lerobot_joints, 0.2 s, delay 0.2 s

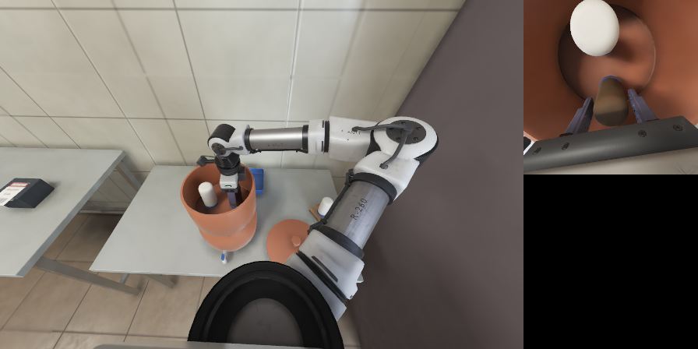R joints 47 108 -92 127 -78 77 165, 607 113 287, 1 1 -100, 100 6 1, 60. Torso joints 672. Base. Head 2 48. Camera 249 3 782, 67 3 -74, 4 -100 0
{"j1.pos": 46.9, "j2.pos": 107.5, "j3.pos": -92.5, "j4.pos": 127.0, "j5.pos": -77.7, "j6.pos": 77.2, "j7.pos": 164.9, "grip.pos": 55, "t1.pos": 672.2, "forward.pos": 0.0, "left.pos": 0.0, "turn_left.pos": 0.0, "pan.pos": 2.2, "tilt.pos": 48.0}

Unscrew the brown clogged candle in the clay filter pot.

{"j1.pos": 46.9, "j2.pos": 107.5, "j3.pos": -92.5, "j4.pos": 127.0, "j5.pos": -77.7, "j6.pos": 77.3, "j7.pos": 164.8, "grip.pos": 34, "t1.pos": 672.2, "forward.pos": -0.1, "left.pos": 0.0, "turn_left.pos": 0.0, "pan.pos": 2.2, "tilt.pos": 48.0}
